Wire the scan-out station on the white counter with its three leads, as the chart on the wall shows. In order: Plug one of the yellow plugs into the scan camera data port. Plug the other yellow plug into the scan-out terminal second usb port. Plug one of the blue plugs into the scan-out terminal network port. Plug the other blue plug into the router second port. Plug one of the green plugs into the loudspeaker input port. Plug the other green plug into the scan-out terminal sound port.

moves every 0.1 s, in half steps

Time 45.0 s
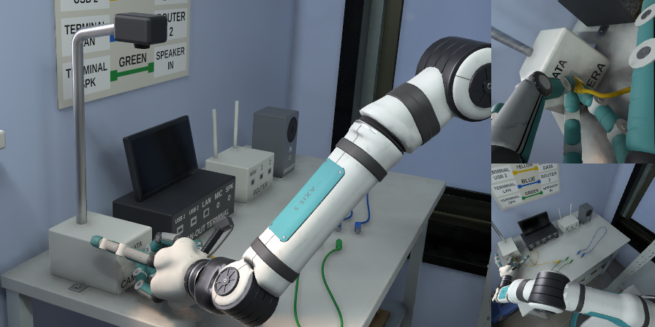C517 R464619487438522575493594466001t500490646i597468642m506509646r496504644l411471645e573534464

R499498502t501507496
R501500503t501507496
R500502504t501507496
R500502504t502508496m494489493r502498499
R500502504t502509495m494488492r503497498
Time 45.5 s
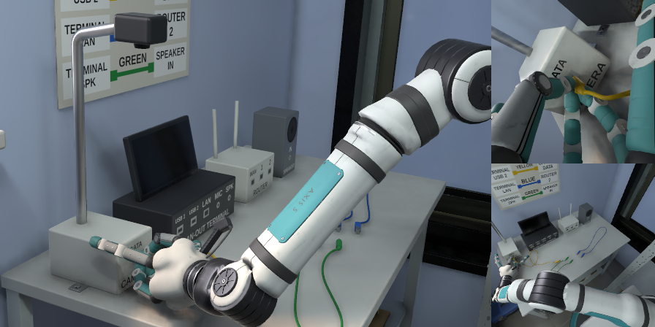C517 R463619487438522575493594466001t500491646i597468642m506509646r496504643l411471645e572535464

R499502506t502509495
Rt502509495
Rt502508495m493488492r502498498
Rt502508495
Rt502508495
Rt502508496
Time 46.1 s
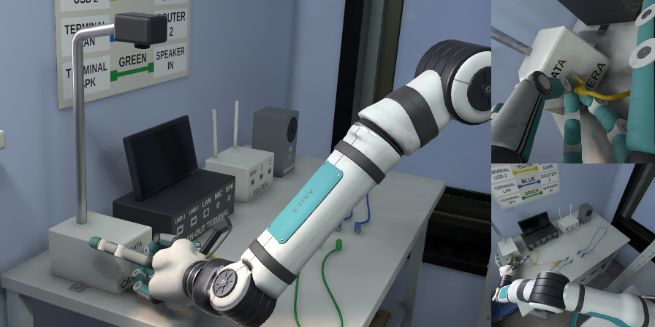C517 R463619487438522575493594466001t500491645i597468642m507509646r496504643l411471645e572535464

Rt502508496
Rt502508496
Rt502508496r502498499
Rt502508496
R505498503t502508495
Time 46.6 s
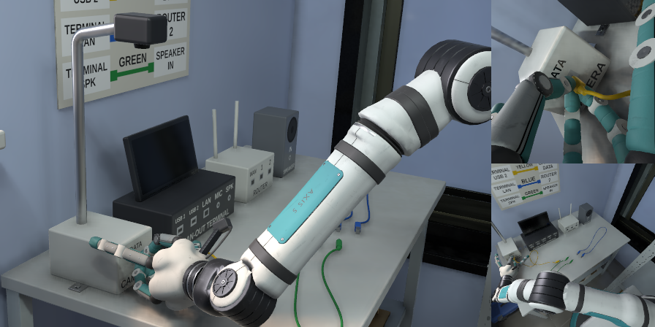C517 R463619487438522575493594466001t500491646i597468642m507509646r496504644l411471645e572535464

R510496499t502508495
R515496495t502508495m492487491
R516494493t501505497m494490493r500501500l501500501
R510492495t501505497
Rt501506497
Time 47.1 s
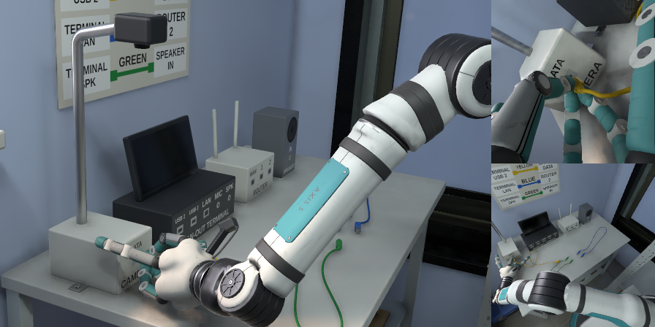C517 R466619486438522575493594466002t500490646i597468642m506509646r496504644l411471645e573533463

Rt501506497m495490494
Rt501506497r501500500
Rt501507496r501499499
R501498503494500506500t501507496
R500500504487500513500t501507496m495490493
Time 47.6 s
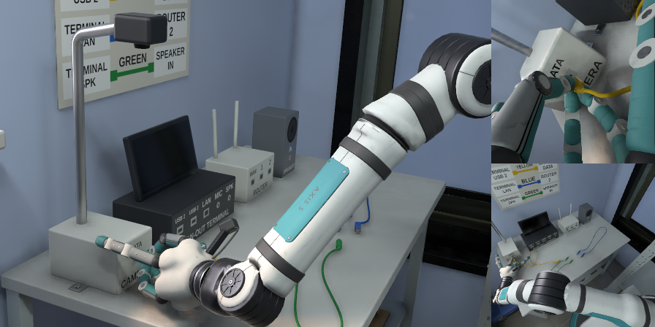C517 R465619486437523574490592463001t500490646i597468642m506508646r496504644l412471646e573532463

R499500506485498514500t501508496
R497500505487498513500t501508496
R500498504492498509500t501508495m494489493r502499499
R502498501t501508495
Rt502508495r502498499
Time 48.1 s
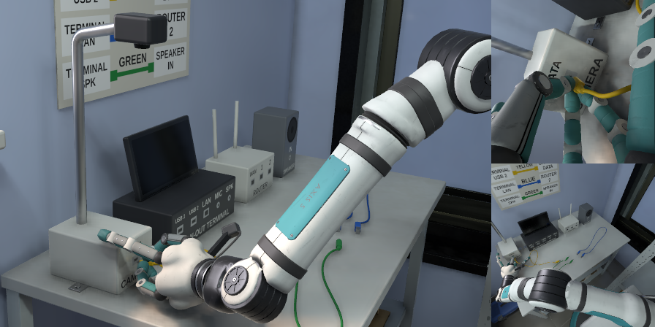C517 R465620487434523571483588456001t500491646i597468642m506509646r496504644l412471646e573531465

Rt502508496
R502496501t502509495m494488492
R499496502t502509495r502498498
R497496501t502509495
R499498502t502509495
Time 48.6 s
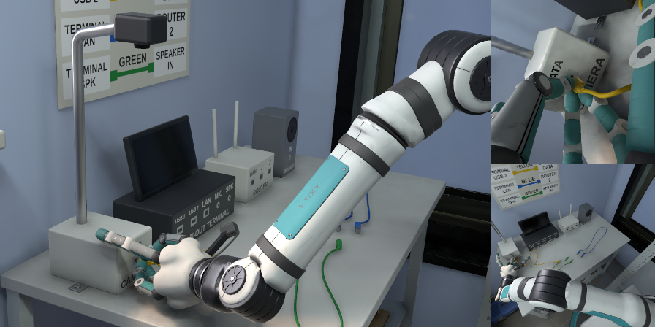C517 R464619487434523571483588456001t500491646i597468642m507508646r496504643l412471646e573532465

R499498502t502509495
R501498503t502509495
R500498504t502509494
Rt502510494m493488492
R498498503t502509494
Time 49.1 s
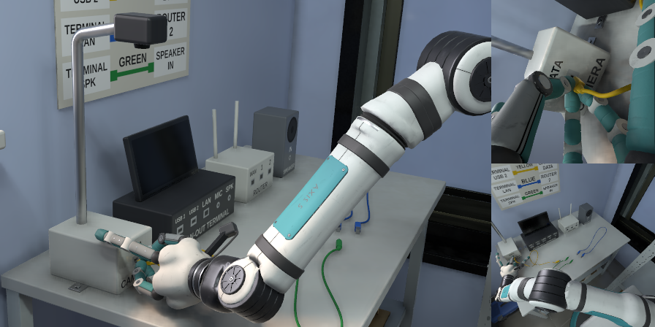C517 R464620487434523571483588456001t500491646i597468642m507508646r496504643l412471646e573532465

R497498505t502509495
R498498508t502509495
Rt502509495r501498499
R496498507t500511494m493492495r503497498
hold
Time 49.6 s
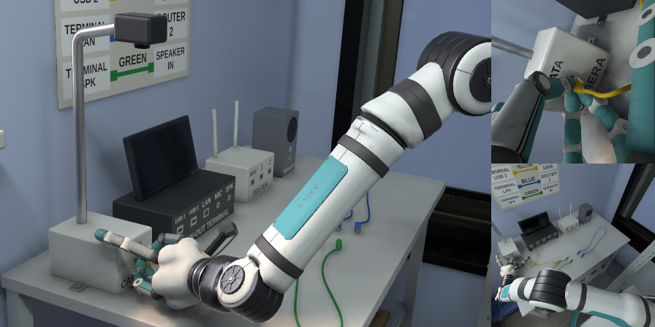C517 R463620487434523571483588456001t500491646i597468642m507508646r497504643l412471646e573532465

hold
hold
R502498504
R509498501
R514498497
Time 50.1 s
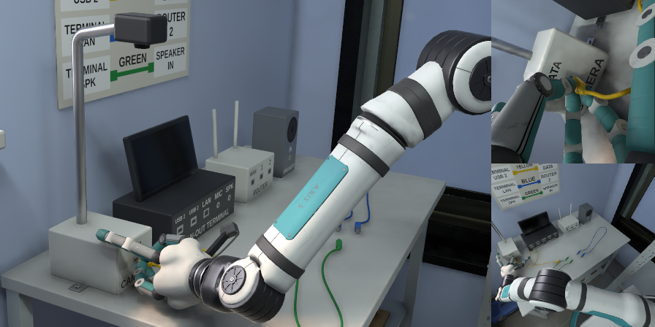C517 R464620487434523572483588456001t500492645i597468642m507510647r497505644l412471646e573532465

R516496493t500507496m494491494
R510494495t500505497m496492495r502498499
hold
hold
R499498502
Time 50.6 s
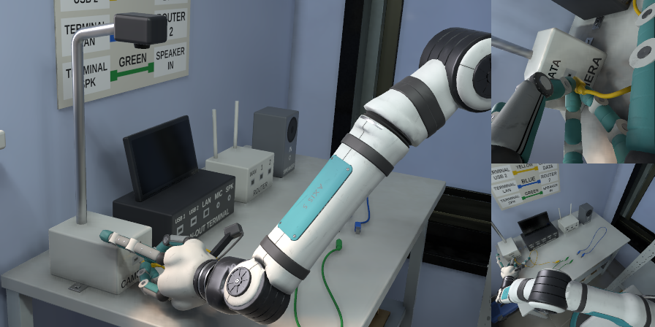C517 R465620486434523571483588456001t500492646i597468642m507510647r497505644l412471646e574531464

R495496504
R497496505
hold
hold
R502496501
R499496502
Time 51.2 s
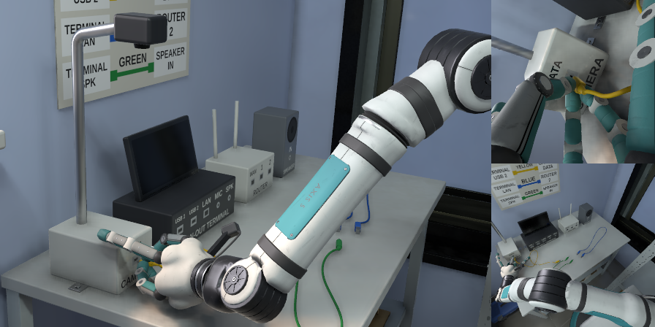C517 R464619487434523571483588456001t500492646i597468642m507510647r497505644l412471646e573531465

R497498501
R499498502
R501498503
R501498503
R501498503
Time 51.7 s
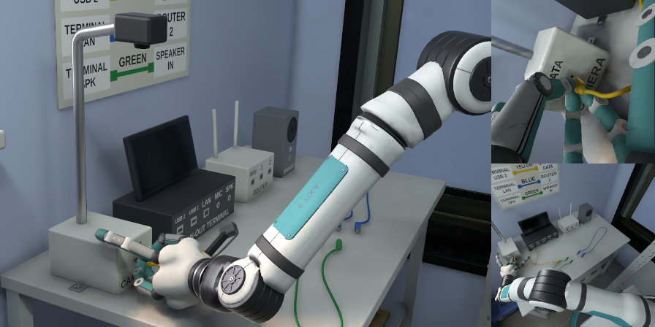C517 R464619487434523571483588456001t500492645i597468642m507510647r497505644l412471646e573532465

R500498504t500507496r502498498
Rt500508495m495491494r503497497l499500500
R499496506t500509495m494490494
Rt500509494m494490493r503496496
R499498506r503496497l500500499
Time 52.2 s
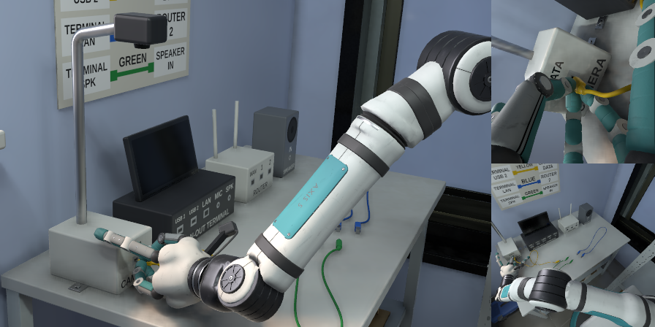C517 R463619487434523571483588456001t500492645i597468642m508510647r497505643l410471645e573532465

Rl499500499
Rl500500499
hold
hold
R496498507t500514491i503499498m489486490r506492494l499500500
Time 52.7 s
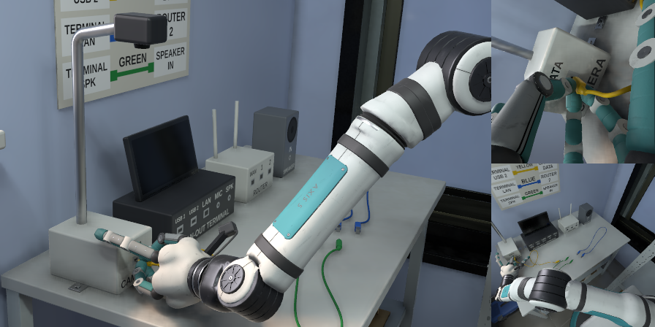C517 R463619487434523571483588456001t500493644i597468642m508510647r498505643l411471645e573532465

R494500510t500518487m486482486r508489490
R493500512r508488491
R492498514i501500499m485482485l501500500
R489496514t500516489m484482485
R488496516
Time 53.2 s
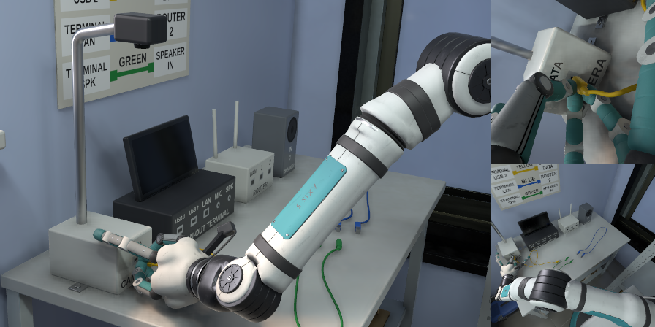C517 R463620487434523571484588456000t500495643i599468640m510509647r500504642l411471645e573533465

R487496518t500517488i497501502m484483486r506489491
R486496520
R486498520
hold
hold
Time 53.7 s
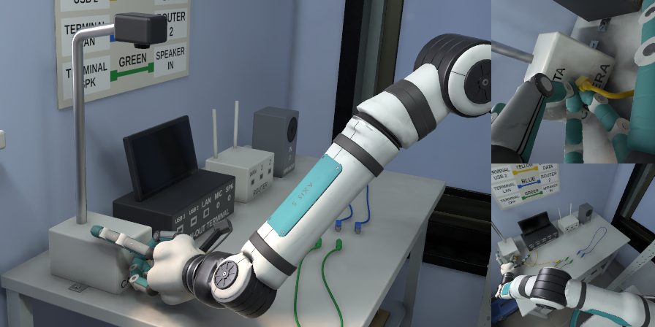C517 R461619489434523572483588456000t500496643i596468642m508507646r499504642l411471645e572533466

hold
hold
Rl500500501
Rt500496504i516495487m496502502r497501504l476493484
Rt500498504m495501502r498500504
